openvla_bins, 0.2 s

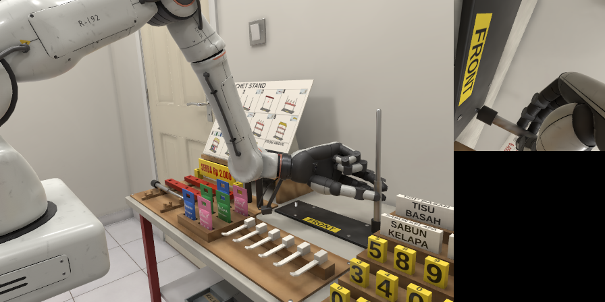R 328 92 724, 70 28 -65, 71 -22 67, 9, tips 22 50 176, 34 80 178, 10 80 178, -14 61 79, -31 60 72. Base. Camera 376, -7 -97 -22

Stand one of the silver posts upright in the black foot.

128 129 128 128 128 128 0 128 128 128 128 128 128 128 128 128 128 128 128 128 128 128 128 128 128
